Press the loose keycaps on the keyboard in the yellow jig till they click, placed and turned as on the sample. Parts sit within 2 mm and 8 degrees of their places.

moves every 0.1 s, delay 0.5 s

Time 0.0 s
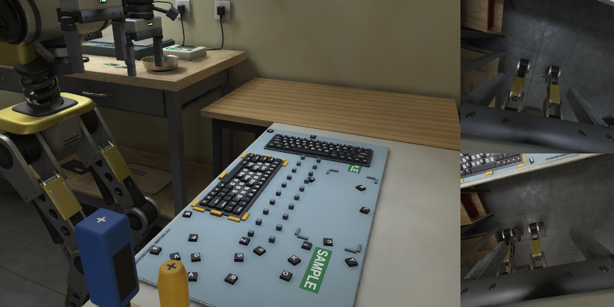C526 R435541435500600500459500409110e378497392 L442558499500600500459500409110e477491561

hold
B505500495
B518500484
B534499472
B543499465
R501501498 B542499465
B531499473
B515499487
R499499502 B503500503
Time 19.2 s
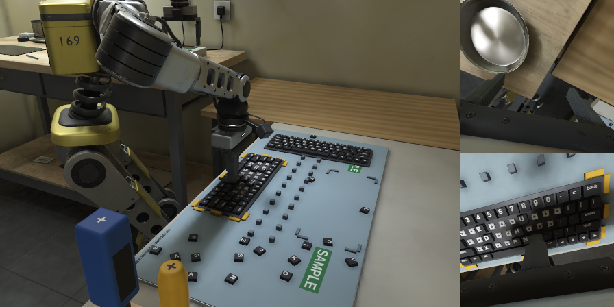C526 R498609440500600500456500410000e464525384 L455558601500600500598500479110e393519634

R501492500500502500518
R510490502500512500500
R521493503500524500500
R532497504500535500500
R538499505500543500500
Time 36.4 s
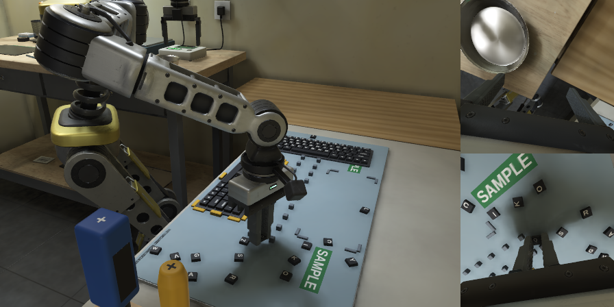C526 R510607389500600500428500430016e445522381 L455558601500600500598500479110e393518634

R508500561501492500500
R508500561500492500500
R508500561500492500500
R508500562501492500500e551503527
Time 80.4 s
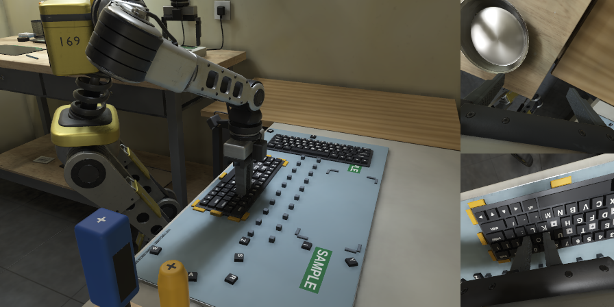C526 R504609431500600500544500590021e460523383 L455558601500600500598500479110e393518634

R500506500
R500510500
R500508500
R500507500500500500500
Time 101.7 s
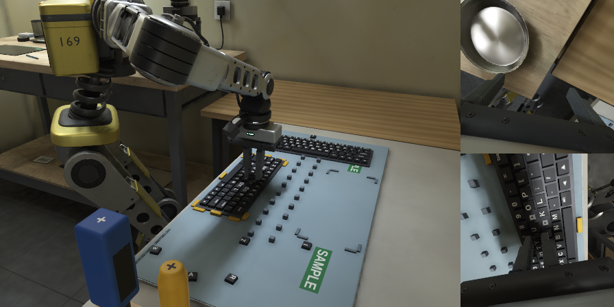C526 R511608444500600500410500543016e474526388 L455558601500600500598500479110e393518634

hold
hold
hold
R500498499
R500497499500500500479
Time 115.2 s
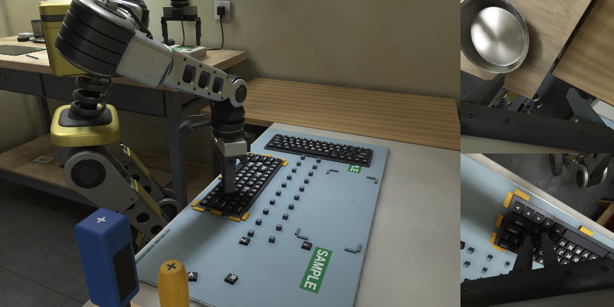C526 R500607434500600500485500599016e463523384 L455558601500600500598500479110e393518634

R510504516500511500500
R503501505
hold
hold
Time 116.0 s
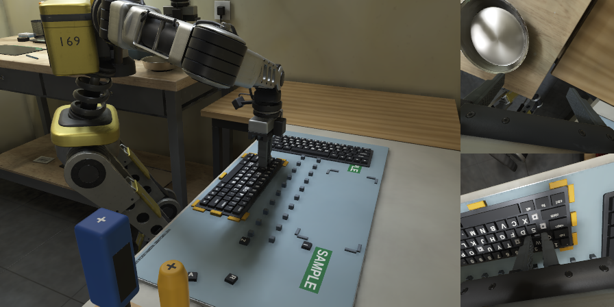C526 R519608461500600500544500590016e491530399 L455558601500600500598500479110e393518634

R501503500500499500505
hold
hold
hold
R500499500
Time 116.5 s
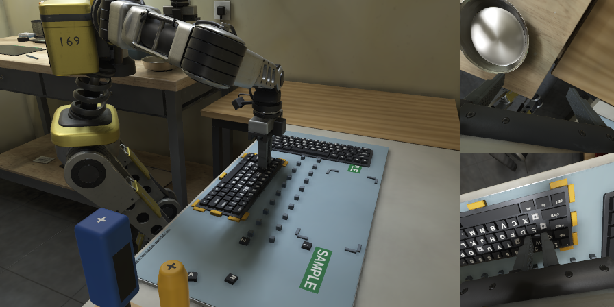C526 R519609461500600500543500590016e491530399 L455558601500600500598500479110e393518634

R500497500
R500497500500500500479
hold
hold
hold
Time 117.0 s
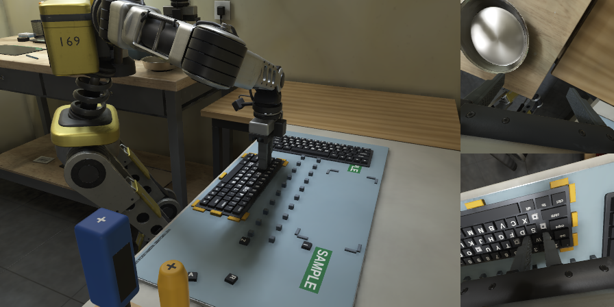C526 R519609461500600500543500590021e491530399 L455558601500600500598500479110e393518634

R500503500
R500508500
R500509500
hold
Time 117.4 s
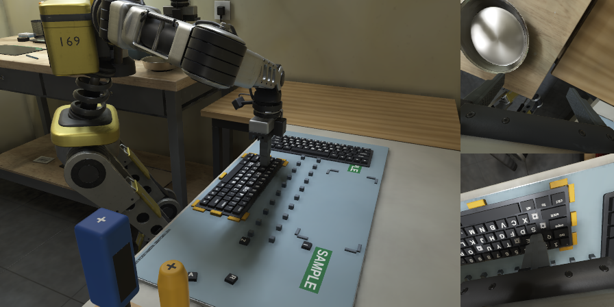C526 R519608461500600500543500590000e491530399 L455558601500600500598500479110e393518634

hold
R499499500
R499492497500502500518
R497490484500510500500
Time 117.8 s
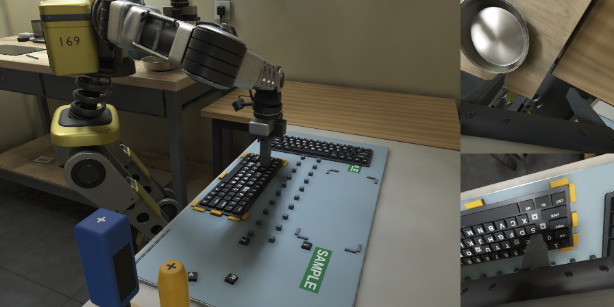C526 R519609461500600500543500590000e491530399 L455558601500600500598500479110e393518634

R493494467500520500500
R490498451501530500500
R488499441500537500500
R487499437500540500500
R486500437500540500500
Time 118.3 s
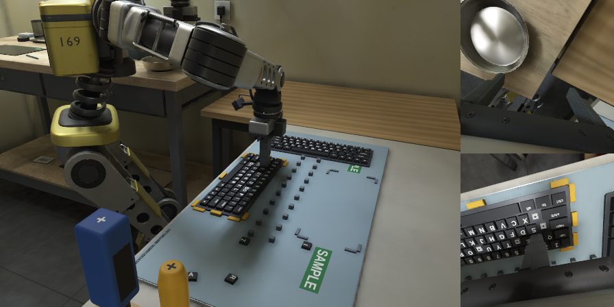C526 R519607460500600500546500589015e488529397 L455558601500600500598500479110e393518634

R487500437500539500500e451489486
R487501437500539500500
R487500437499540500500
R486501438499539501500
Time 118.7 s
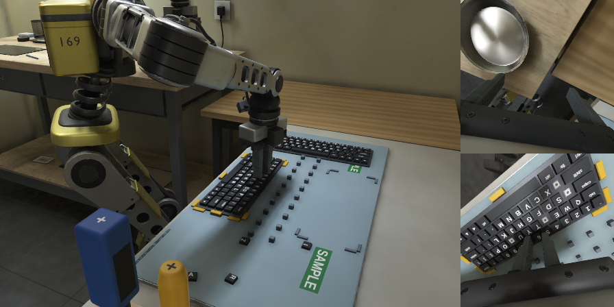C526 R514606437500600500582500558018e467524385 L455558601500600500598500479110e393518634

R489503448500532500500e476497499
R492506462500523500500
R496504480500512500500
R499501493499504500500
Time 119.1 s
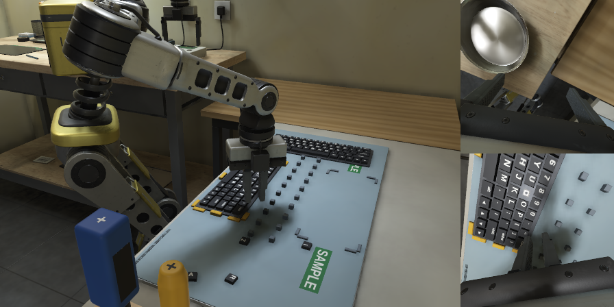C526 R508607410500600501600500501018e447519381 L455558601500600500598500479110e393518634

hold
R500500501
R500501501
R500505501500500500500
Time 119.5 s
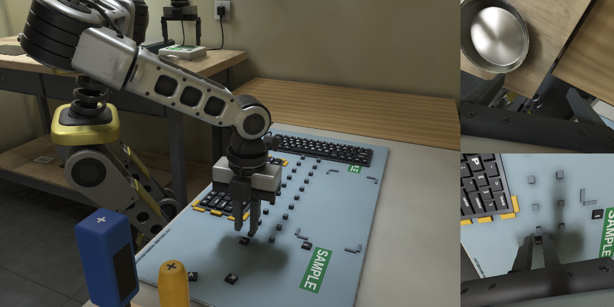C526 R503608389500600501591500458018e440518381 L455558601500600500598500479110e393517634

R500509502
R501510501
R501508500
hold
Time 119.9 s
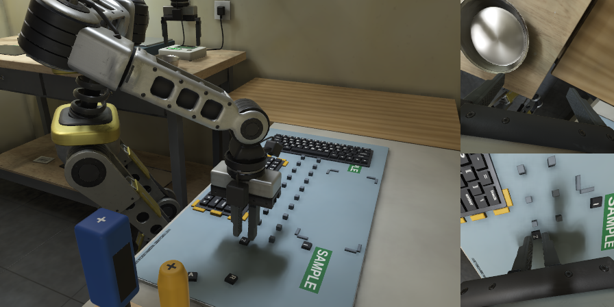C526 R503608389500600500590500457018e440518381 L455558601500600500598500479110e393518634

hold
R500500500500500500497
hold
hold
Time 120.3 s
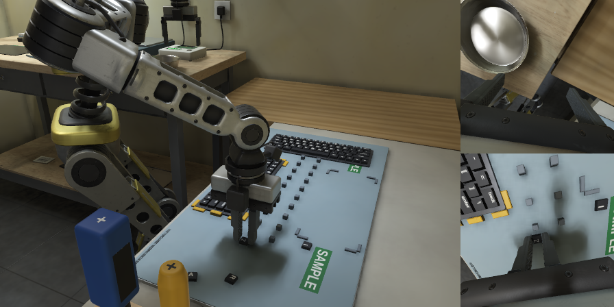C526 R503612389500600500590500457018e443519381 L455558601500600500598500479110e393517634

hold
hold
hold
R500492500
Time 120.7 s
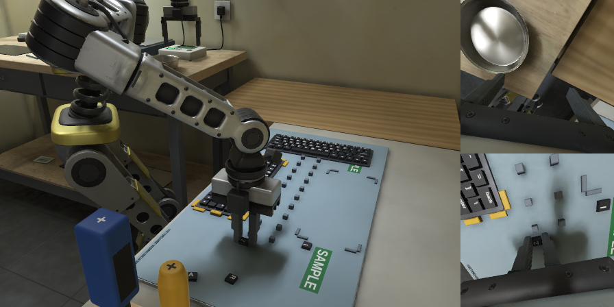C526 R503612389500600500590500457016e443519381 L455558601500600500598500479110e393517634

R500484502500498500500
R500486511500488500500
R502493522500475500500e501501500
R503497533500462500500e508503500
R504499540500453500500e513502500
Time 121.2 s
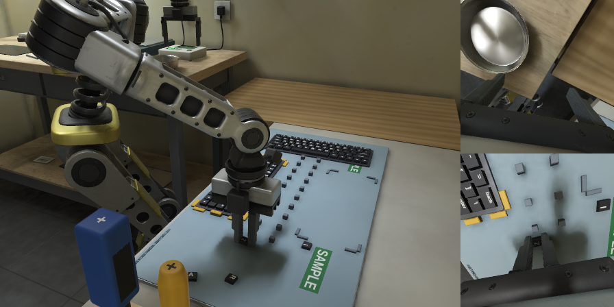C526 R503610389500600500590500457016e442518381 L455558601500600500598500479110e393517634

R504500542500450500500e520502501
R504501542500450501500e522505501
R504500543500450500500
R504500543501449500500
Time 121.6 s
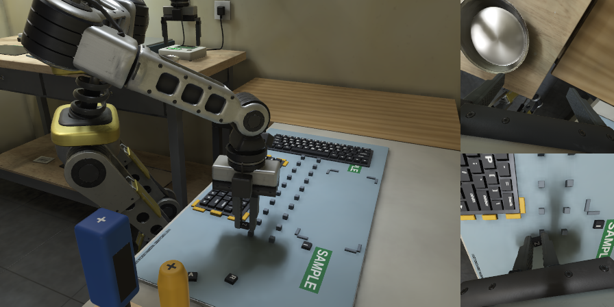C526 R504607398500600500600500491016e442518381 L455558601500600500598500479110e393518634

R503500542501449500500
R504500542500450500500
R504500543500450500500
R504500543500450500500
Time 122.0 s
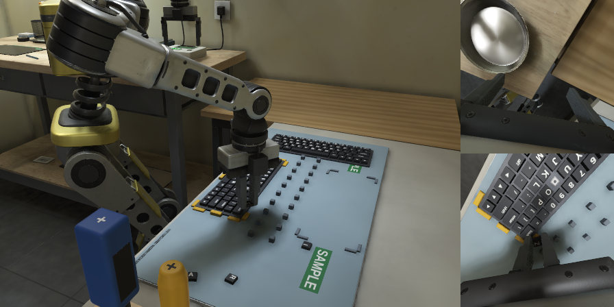C526 R506607417500600500578500562016e452520381 L455558601500600500598500479110e393518634

R504500542500450500500
R504500542501450500500
R503500543501449500500e537509521
R503500541500451500500
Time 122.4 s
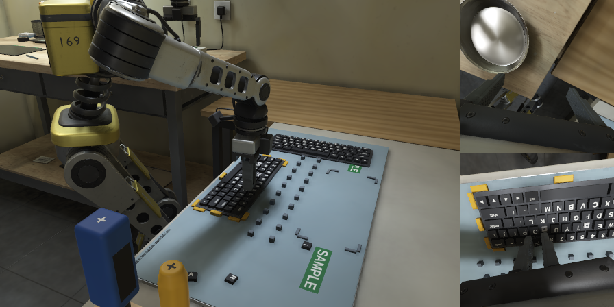C526 R508607436500600500513500599016e465523384 L455558601500600500598500479110e393518634

R504502534500459500500
R502505525501470500500
R501504514501484500500
R500502505500495500500
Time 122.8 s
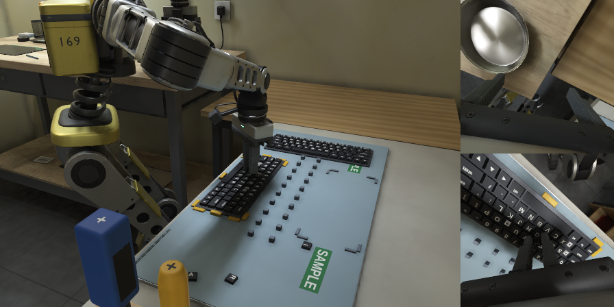C526 R510607456500600500433500574016e481529392 L455558601500600500598500479110e393518634

hold
R500500499
R500500499
R500502499500500500500
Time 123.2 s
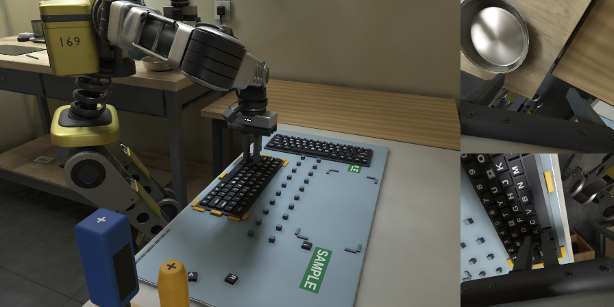C526 R511608466500600500410500545016e491531399 L455558601500600500598500479110e393518634

R500504500500499500505
R500503500
hold
hold
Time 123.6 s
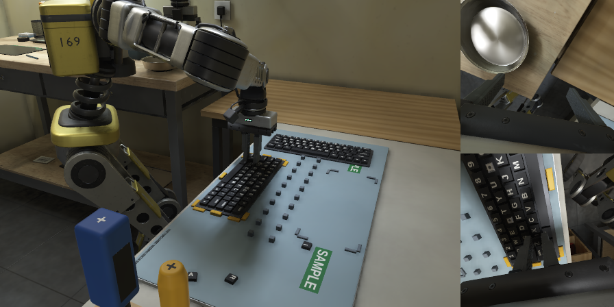C526 R511608466500600500410500544016e491531400 L455558601500600500598500479110e393518634

hold
R501498501
R501497501500500500479
hold
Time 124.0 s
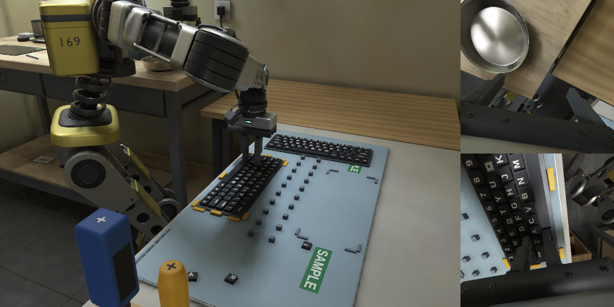C526 R511609465500600500410500543021e491532400 L455558601500600500598500479110e393518634

R500499500
hold
R500501500
R500506500
R499510500
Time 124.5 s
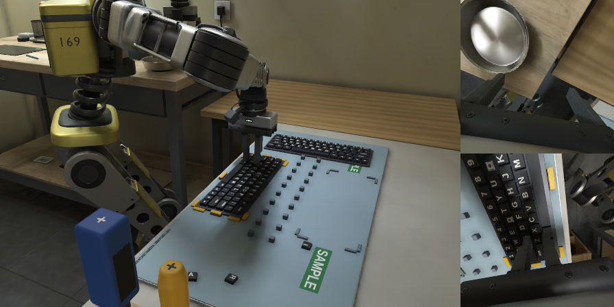C526 R511609466500600500410500543000e492531400 L455558601500600500598500479110e393518634

R499507500
hold
hold
hold
R500499500
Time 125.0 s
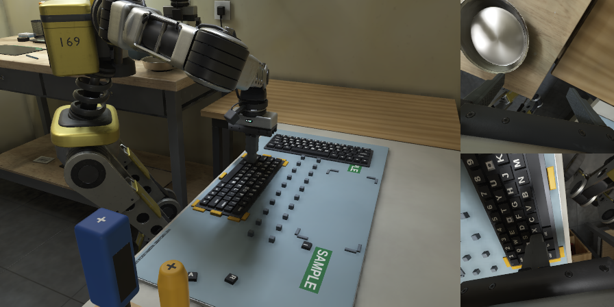C526 R511609466500600500410500543000e492532400 L455558601500600500598500479110e393518634

R499492497500500500518
R498490484500501500500
R496493468
R494497451500502500500
R492499441500503500500
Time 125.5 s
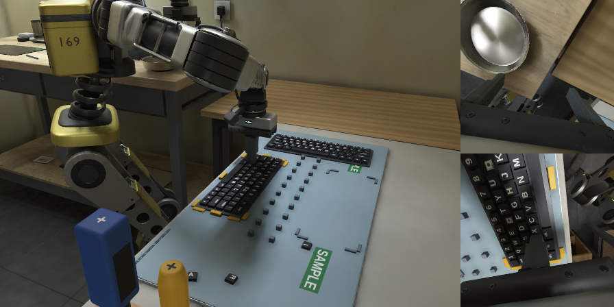C526 R511609466500600500410500543000e492532400 L455558601500600500598500479110e393518634

R491500437500503500500
R491500436500502500500
R492500435500502500500
R492500436500503500500e451488491
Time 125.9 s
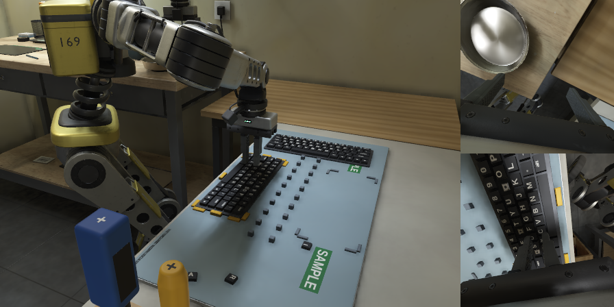C526 R509606449500600500411500545018e480528391 L455558601500600500598500479110e393518634

R492500436500503500500e458493496
R491500437500502500500
R491500436499502500500
R492500436499503500500
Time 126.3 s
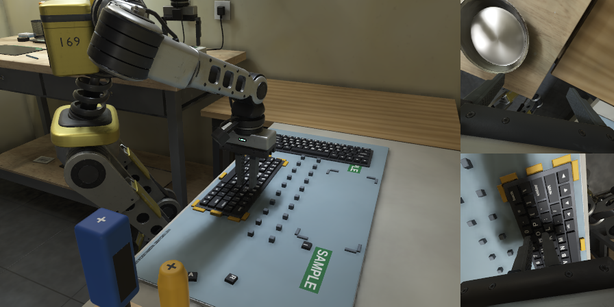C526 R505606421500600500413500549018e456520382 L455558601500600500598500479110e393518634

R492501436500503500500e484499501
R492501438500502501500e491505500
R493503448499502500500
R495505462
